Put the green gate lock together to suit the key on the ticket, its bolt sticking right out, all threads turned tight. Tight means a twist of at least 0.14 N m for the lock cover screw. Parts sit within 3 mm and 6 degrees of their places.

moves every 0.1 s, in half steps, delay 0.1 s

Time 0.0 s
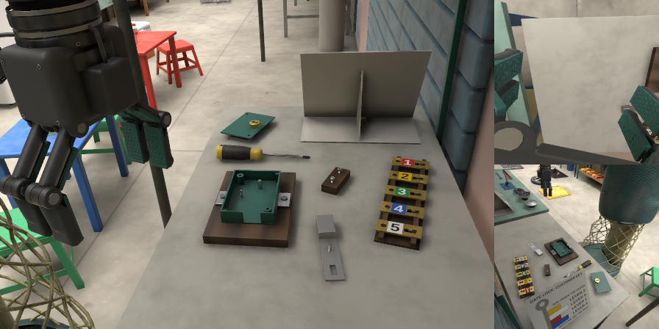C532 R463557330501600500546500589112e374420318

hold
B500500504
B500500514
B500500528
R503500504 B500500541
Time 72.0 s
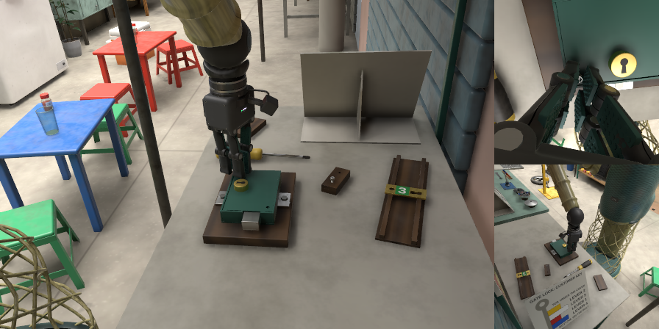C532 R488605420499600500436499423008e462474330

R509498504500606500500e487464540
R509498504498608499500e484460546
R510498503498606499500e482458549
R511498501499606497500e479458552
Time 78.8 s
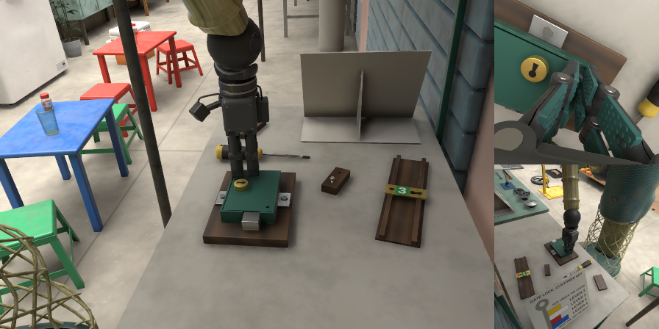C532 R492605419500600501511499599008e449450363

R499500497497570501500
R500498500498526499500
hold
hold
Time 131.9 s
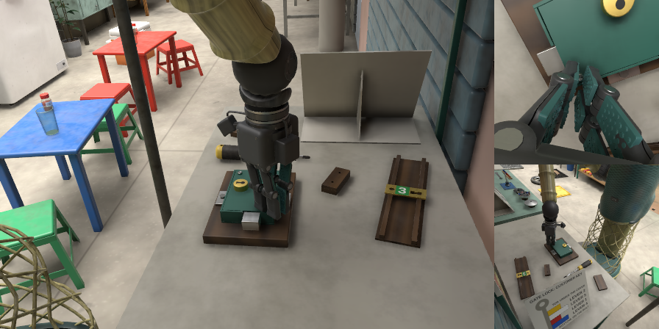C532 R502605390500600500574500567008e453461323

R504498511502390501500e513546451
R500502509500390500500e512546457
R499500511500392500500e510542462
R497500510502392501500e507538468
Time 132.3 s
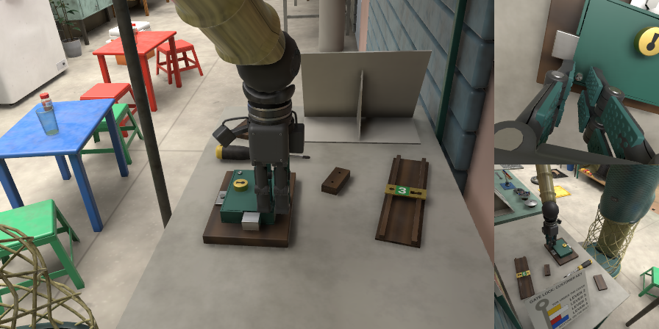C532 R504605392500600500507500600016e455470314

R496500507502392501500e506534470
R495500506502392501500e506532474
R492500507502396501500e505530476
R490500506500396500500e504530478
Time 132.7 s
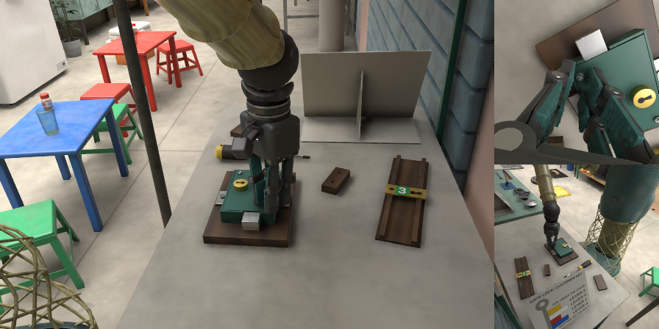C532 R503605393500600500432500573016e456478307

R491500504501396498500e502526479
R490500502502396501500e501526476
R491500500502396501500e500522478
R492500498502396501500e500524478
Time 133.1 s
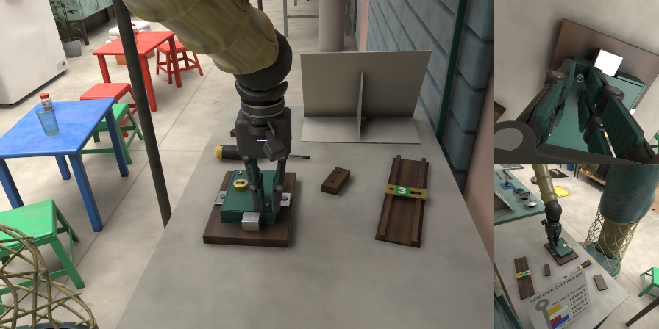C532 R501605394500600500400500492016e457486301

R493500496500396500500e499522479
R494500495500396500500e498520481
R494500495502396501500e497520479
R495500493502398501500e497520479
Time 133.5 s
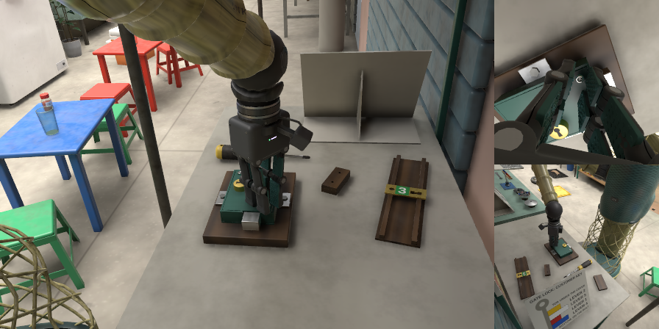C532 R499605393500600500429500430016e457489298

R495500493502398501500e496516480
R497500492500400500500e497518483
R502500492500400500500
R504500493502400501500e497518483
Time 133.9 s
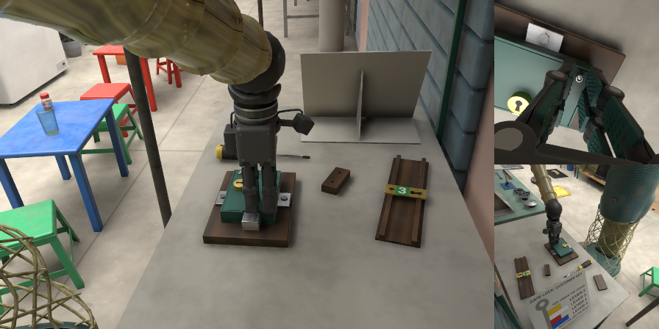C532 R498605391500600499508499400016e456494293

R503498495502400501500e497518483
R504500493500404500500
R502500496500434500500
R502500501500474500484
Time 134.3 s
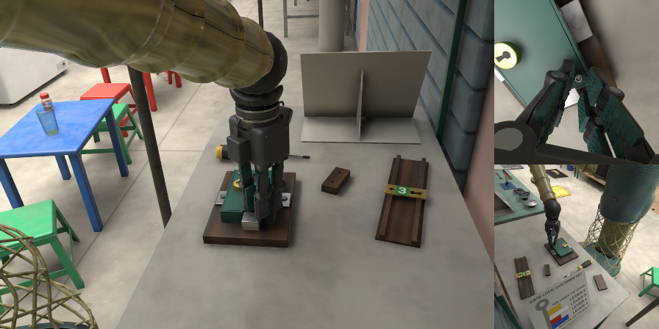C532 R499605390500600500572500431016e455497291

hold
R500500500
hold
R500500500500502500500
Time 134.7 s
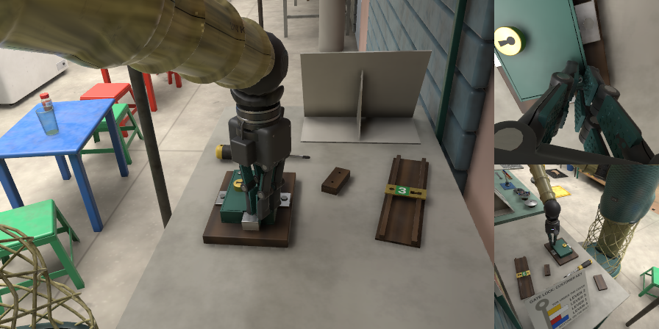C532 R499605390500600500576500435008e455497291

R499500502500534500500e499500497
R496500504498576499500e502496505
R496500507498596499500
R496500507498598499500e501484512
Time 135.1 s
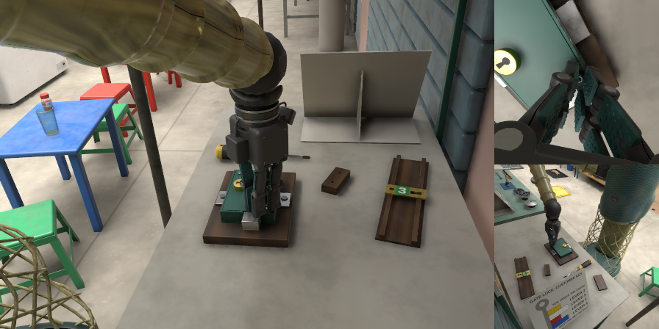C532 R499605391500600500546500411008e456496291

R498500508500600500500e501486512
R500500509500600500500e502484514
R502500510498600499500e505482518
R502500510498602499500e504482520
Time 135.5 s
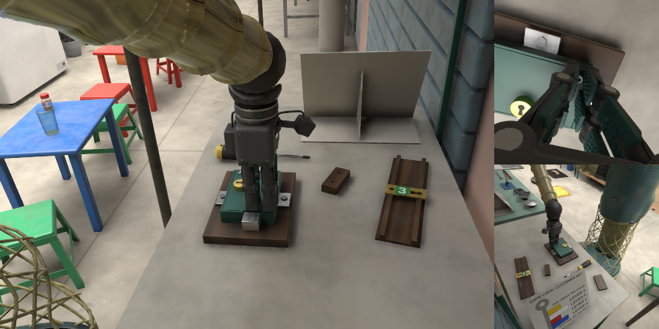C532 R499605392500600500473500404008e456493294

R504500509500604500500e502480519
R505500507500604500500e502480519
R507500508498606499500e503480521
R508500506498606499500e501478521
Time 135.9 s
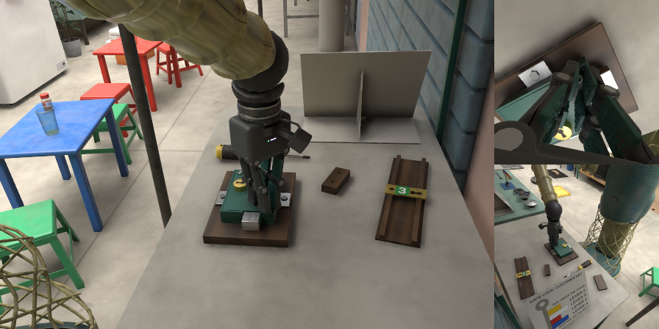C532 R500605393499600500412499452008e457488299

R509500504499604497500e499476520
R510500503499604497500e499476520
R511500501500604500500e498474521
R510500498500604500500e496472521
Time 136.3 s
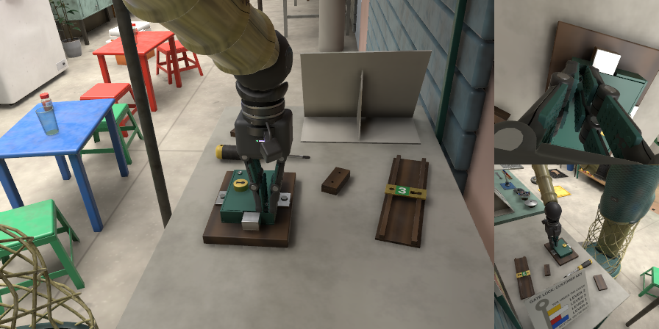C532 R501605394500600500404500529008e457484303

R510498498499606497500e496470522
R509498496499606497500e495468524
R507498495498606499500e494466526
R507498495498610499500e494464530
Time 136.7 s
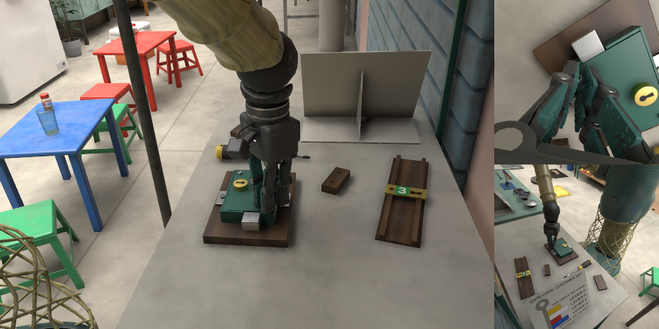C532 R503605392499600500464499593008e456476309

R505498494498610499500e492460534
R504498493498610499500e490458538
R499498493498610499500e488456541
R499498493498608499500e488454547
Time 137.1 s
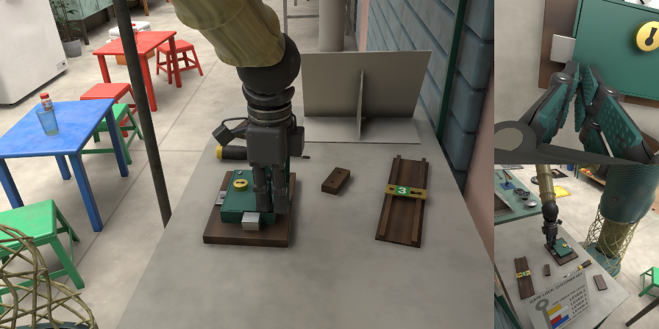C532 R503605391499600501536500593008e455470314

R498498495498580499500e490466538
R498498504503500504500
hold
R498498504
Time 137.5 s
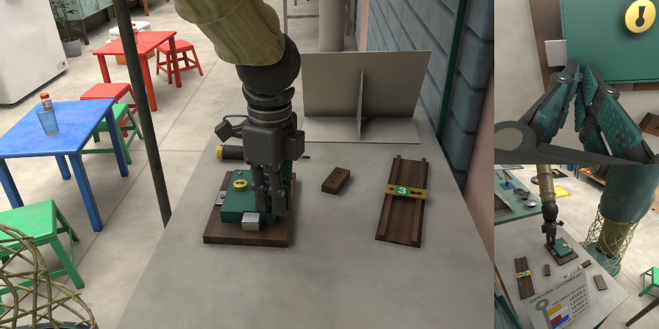C532 R503605390500600500549500587008e454467317

hold
hold
R501498507502454501510
R501496512503408499508e508536462
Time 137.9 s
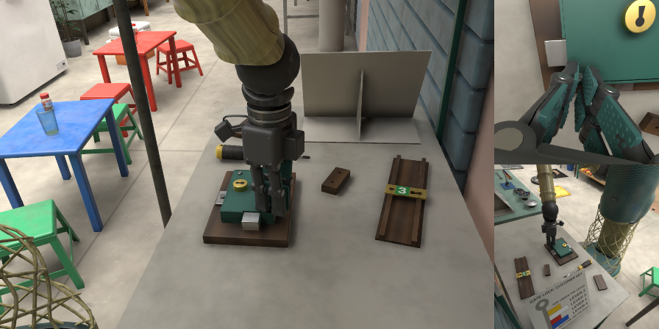C532 R503605390500600500537500593008e454468316

R498496513502392501500e510544458
R497500510502392501500e511544465
R497500510502392501500e508538470
R496500509502394501500e507534477
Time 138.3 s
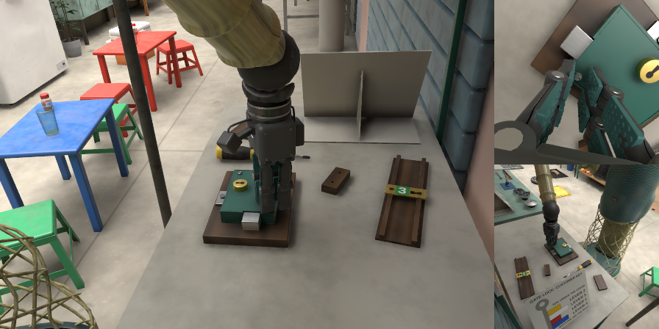C532 R503605393499600500457499590016e456477309

R494500508502392501500e506532479
R493500505500392500500e504528478
R491500504500392500500e504528479
R490500502502394501500e502526479
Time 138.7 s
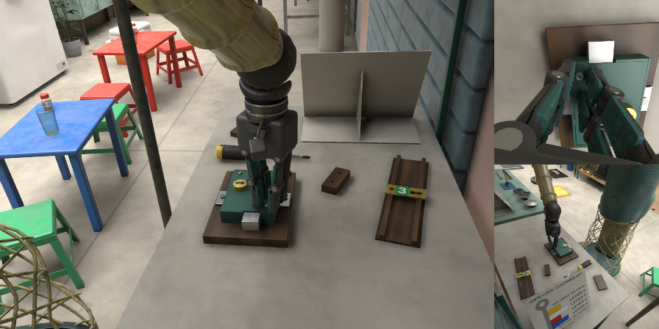C532 R502605394499600500408499539016e457482305

R490500502502394501500e502524479
R489500499502394501500e501524480
R493500496500396500500e499520479
R493500496501396498500e498520481
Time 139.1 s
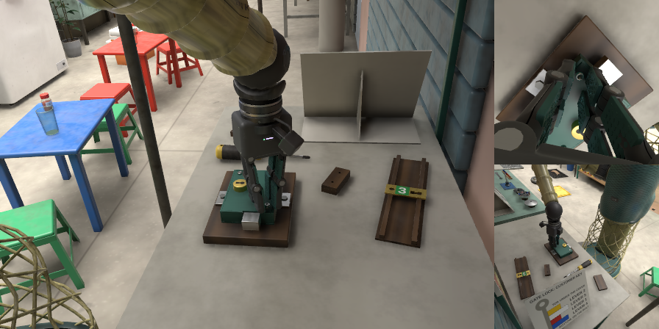C532 R500605394499600499413499451016e457488299

R494500495502398501500e496516480
R493500492502398501500e496518480
R496500494502398501500e496518480
R497500492500398500500
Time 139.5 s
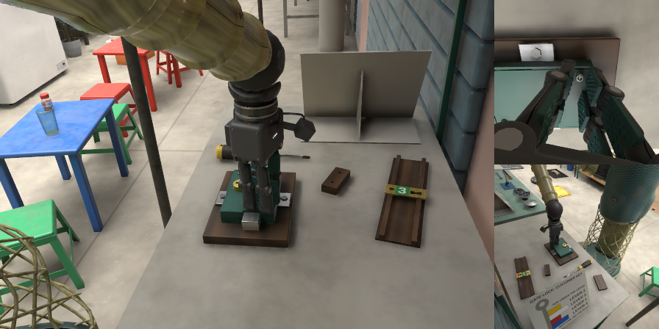C532 R498605393500600500463500407016e456491296

R500500491500400500500e497518483
R501498494502402501500e496518480
R504500493502402501500e497518483
R504500493500402500500e498518486
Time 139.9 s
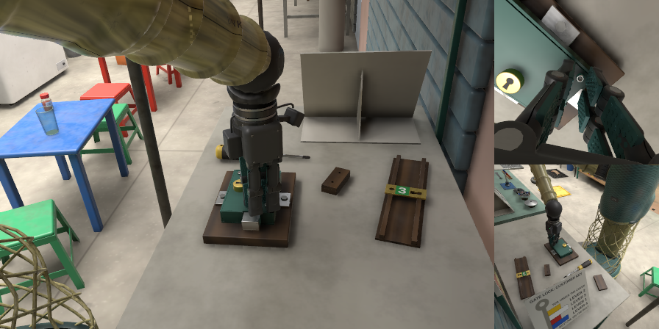C532 R499605391500600500538500407016e456495292

R504500496500420500500e498512490
R503500499500456500500
R500500500500488500484
hold
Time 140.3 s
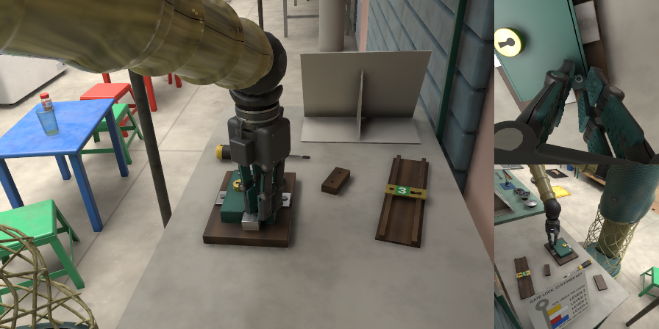C532 R499605390501600500576499435015e455497290

hold
hold
R498500504500516500500
R496500504500554500500e502494505
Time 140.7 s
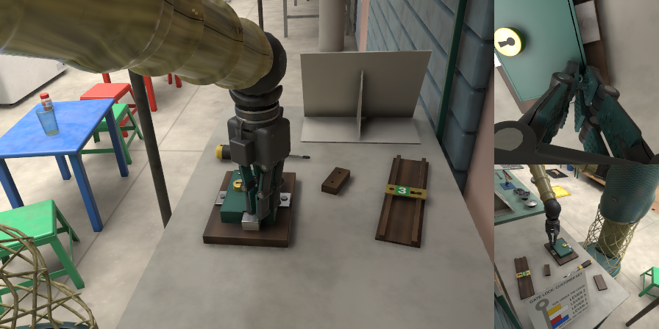C532 R499605390501600500575499433008e455497290

R494500508500586500500
R496500509500600500500e503486513
R497500510498600499500e504488515
R499500511498600499500e504488515
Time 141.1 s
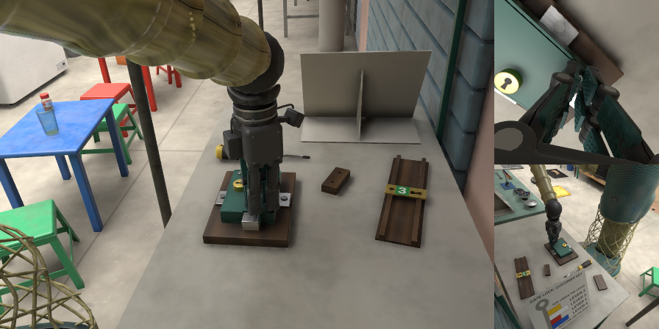C532 R498605391501600499510499401008e456494293

R499500511500600500500e504488515
R502500510500602500500e503484517
R504500511500602500500e504482520
R504500509500602500500e503484517
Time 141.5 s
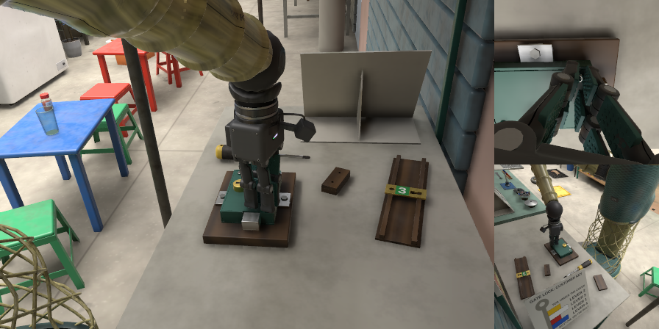C532 R499605393500600499446499416008e457492296

R506500510498604499500e502480519
R507500508498606499500e501478521
R508500506501606498500e500478518
R509500504501606498500e500478518
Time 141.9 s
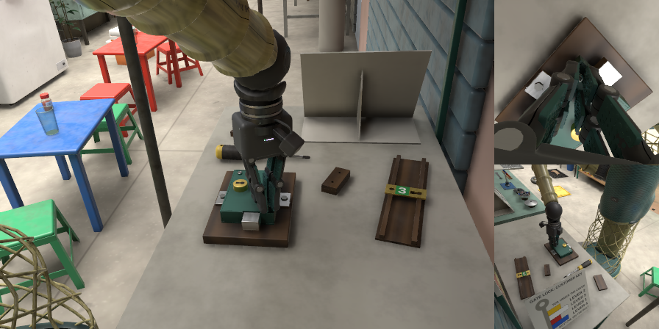C532 R500605394499600499402499480008e457487300

R508498502498606499500e499476520
R508498502498606499500e497476519
R509498500498606499500e496474521
R507498499500606500500e496470522
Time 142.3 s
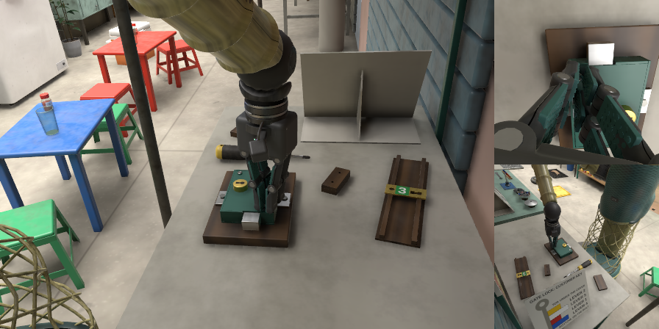C532 R502605393499600500424499565008e457481305

R506498496499606497500e494466521
R504498496499608497500
R504498496498600499500e492466525
R503498499500566500500
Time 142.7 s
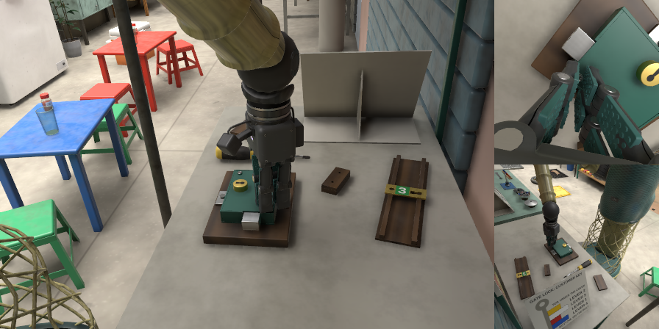C532 R503605392499600501483499599008e456475309

R502498501
hold
hold
R501498507500456500510
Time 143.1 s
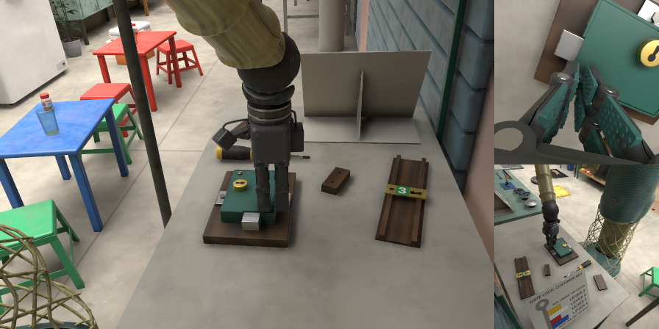C532 R503605391499600501503499600008e455473311

R499498511500410500508e508530479
R496498512503394499500e508538470
R496500507503392499500e506534474
R493500505502392501500e506532479
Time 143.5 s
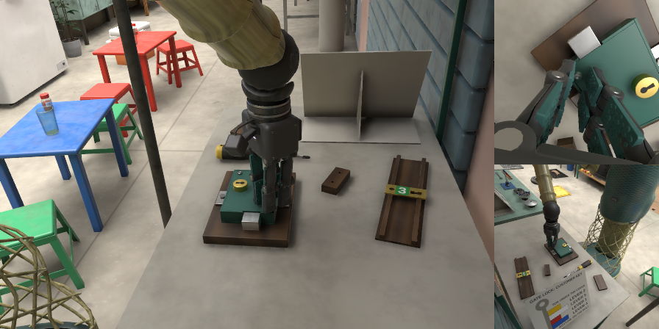C532 R503605393499600500434499576016e457480306

R492500507500396500500e504526479
R491500504500394500500e504530482
R490500502502396501500e503526481
R491500500502394501500e501522480
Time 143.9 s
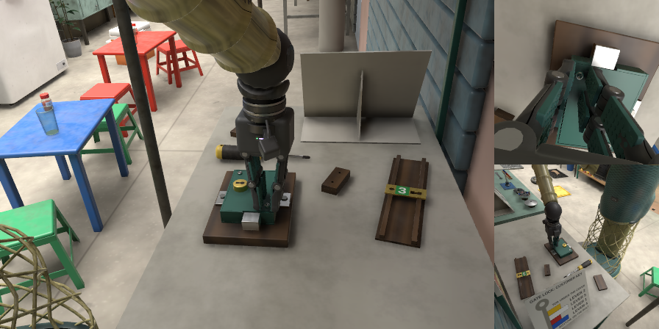C532 R501605394499600499401499515016e457484303

R492500498500396500500e500520482
R490500497500394500500e499524479
R491500496502394501500e498520481
R495500493502396501500e496516480
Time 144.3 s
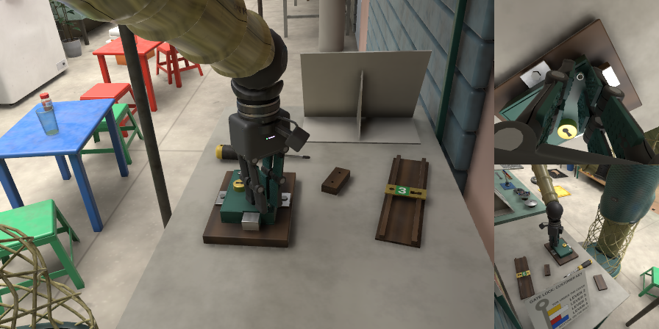C532 R499605393500600499427499432016e457490298

R496500494502400501500e497516483
R496500494500400500500e497518483
R497500492500398500500
R499500493502400501500e495514482
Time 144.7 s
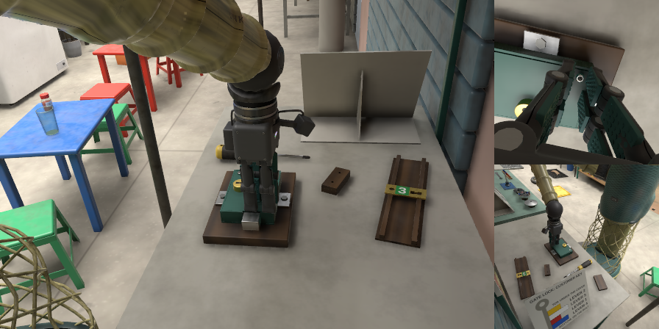C532 R498605392500600499486499401016e456493295

R502498492502400501500e496518480
R504500493502400501500e497518483
R505500494500400500500e496514485
R504500496500426500500e498512490
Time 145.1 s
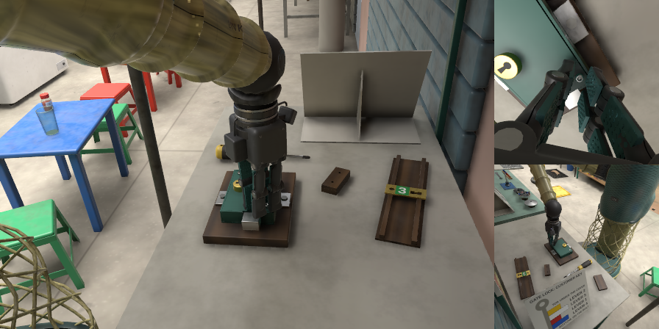C532 R499605390501600500566499424016e455497291

R501500498500466500484
hold
R499500502
hold
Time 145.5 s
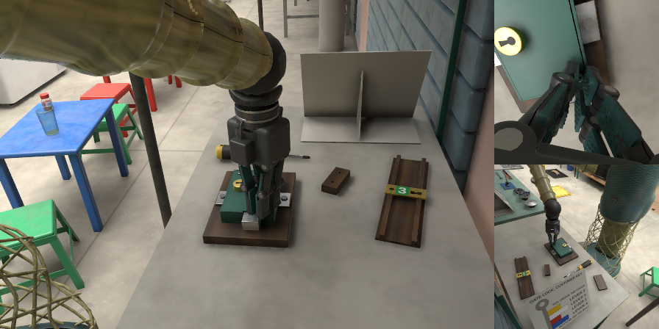C532 R499605390501600500576499435008e455498290

hold
R498500504500528500500
R495500506500568500500e501490507
R496500509500594500500e502488510
R496500509500600500500e503486513
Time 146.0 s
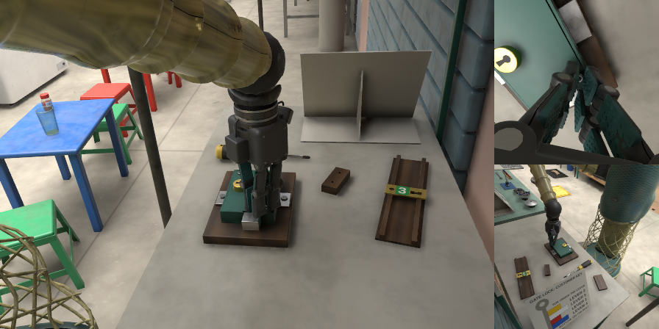C532 R499605391501600500542499409008e456496292

R497500510500600500500e504486515
R499500511498600499500e504486515
R499500511498602499500e505486518
R502500510500602500500e504484520
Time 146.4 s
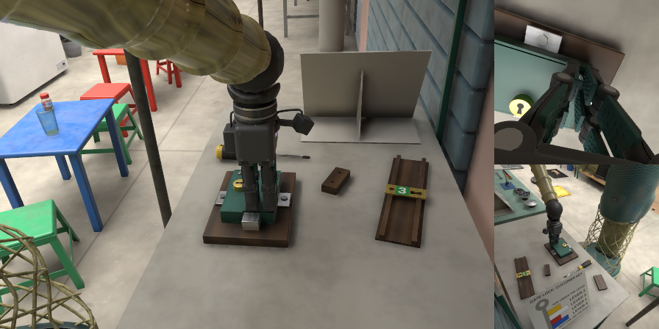C532 R499605392500600499477499403008e456494294

R504500511500602500500e504484520
R504500509500602500500e504486520
R507500508500604500500e502480519
R507500508498606499500e502480519
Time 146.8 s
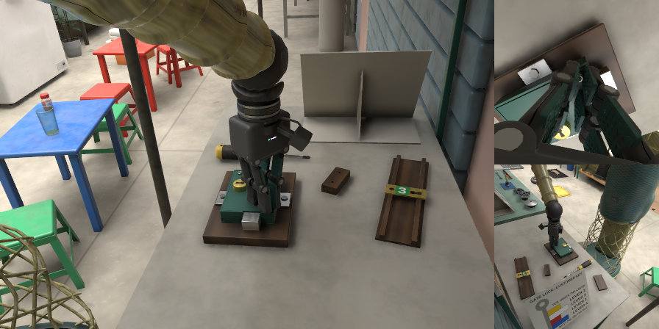C532 R500605394499600499410499456008e457489299

R508500506498606499500e500480518
R509500504499606497500e498476517
R508500502499606497500e498476517
R509500500500606500500e497474519
